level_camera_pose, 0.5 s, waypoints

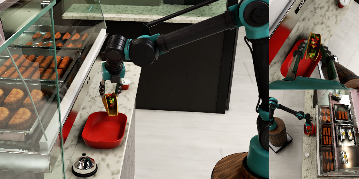R -92 714 1467, -13 90 43, 96 1 27, 46. Camera 1686, 0 43 90, 100 -1 0
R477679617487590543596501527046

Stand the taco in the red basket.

R469680593502590543600502491045
